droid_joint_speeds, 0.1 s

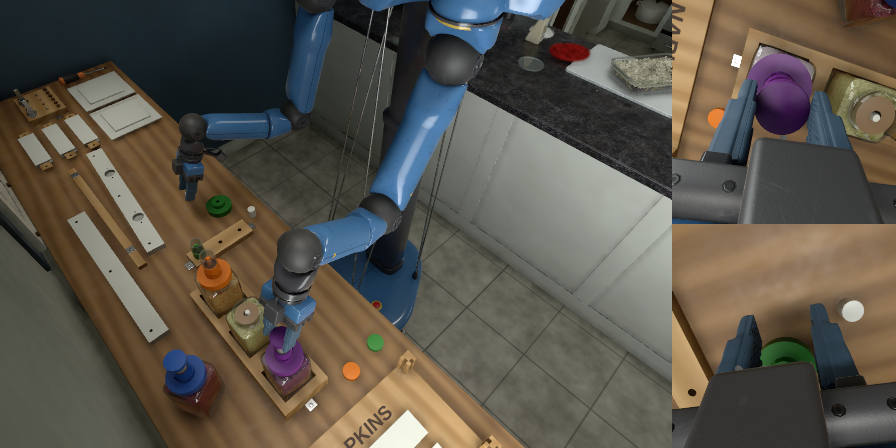R joints 11 7 103 1 -90 -2, 541 -304 969, 34 -5 -94, -17 -99 -1, 42. L joints 11 33 95 1 -108 -2, 650 321 1131, 34 5 -94, 14 -99 0, 43. Torso joints 794. Base. Camera 804 639 1913, -43 -45 -78, -74 68 1

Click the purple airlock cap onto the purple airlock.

[0.40, -0.07, -0.25, 0.01, 0.33, -0.15, 0.56, 0.01, 0.01, -0.02, 0.00, 0.01, 0.00, 0.68, 0.000, 0.000, 0.000, 0.00]
